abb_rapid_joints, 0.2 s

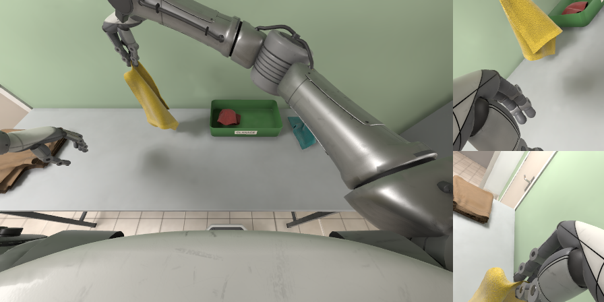R joints 92 4 -52 69 72 -65 11, 636 313 1168, 4 13 -99, 33 93 13, 0, tips 17 39 135, 27 54 136, 7 57 136, -11 51 132. L joints 10 130 -47 133 137 -5 -35, 386 515 987, 0 0 -100, -93 38 0, 42, tips 14 -22 134, 24 -80 135, 6 -80 135, -12 -80 132. Torso joints 739. Base. Head 0 57. Camera 125 4 1424, 54 0 -84, 0 -100 0
T_ROB_R: MoveAbsJ [92.3,3.8,-51.9,69.2,72.4,-64.5,10.8], vmax, fine, tool0;
T_ROB_R: g_MoveTo 0.0;
T_ROB_R: Set_thumb [16.6,39.1,134.8];
T_ROB_R: Set_index [27.2,53.9,135.7];
T_ROB_R: Set_middle [6.6,56.7,136.0];
T_ROB_R: Set_ring [-11.1,51.5,131.7];
T_ROB_L: MoveAbsJ [9.8,130.3,-46.7,132.7,136.8,-4.7,-34.9], vmax, fine, tool0;
T_ROB_L: g_MoveTo 41.9;
T_ROB_L: Set_thumb [13.8,-21.8,134.1];
T_ROB_L: Set_index [24.5,-79.9,135.2];
T_ROB_L: Set_middle [6.5,-79.8,135.2];
T_ROB_L: Set_ring [-11.6,-80.4,131.7];
Set_torso [739.0];
Set_base [0.0,0.0,0.0];
Set_head [0.0,57.2];

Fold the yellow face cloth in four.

T_ROB_R: Set_thumb [19.6,62.0,125.9];
T_ROB_R: Set_index [21.4,40.8,129.9];
T_ROB_R: Set_middle [6.0,48.8,132.0];
T_ROB_L: g_MoveTo 42.0;
T_ROB_L: Set_thumb [13.7,-21.6,134.1];
T_ROB_L: Set_index [24.5,-80.3,135.2];
T_ROB_L: Set_middle [6.5,-79.6,135.2];
Set_head [0.1,57.2];
